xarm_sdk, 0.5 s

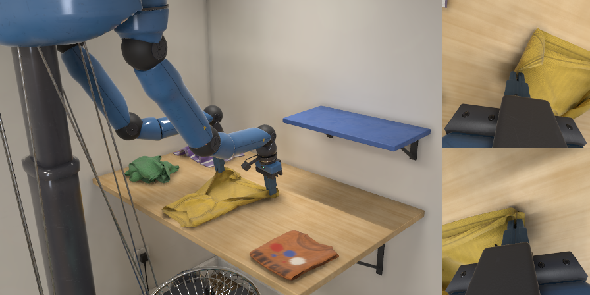R 617 -143 26, 14 0 -99, -14 -99 -2, 4. L 568 83 63, 10 -1 -99, 14 -99 2, 2. Base. Camera -616 -1298 815, 61 71 -34, 75 -66 -4
right.set_servo_cartesian([617.2, -142.9, 25.7, -178.9, -7.9, -7.9])
right.set_gripper_position(34)
left.set_servo_cartesian([567.5, 82.8, 62.6, 178.8, -5.8, 8.3])
left.set_gripper_position(20)
base.move(0.0, 0.0, 0.0)

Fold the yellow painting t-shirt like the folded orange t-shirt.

right.set_gripper_position(5)
left.set_servo_cartesian([568.2, 84.6, 63.1, 178.9, -5.8, 8.2])
left.set_gripper_position(0)
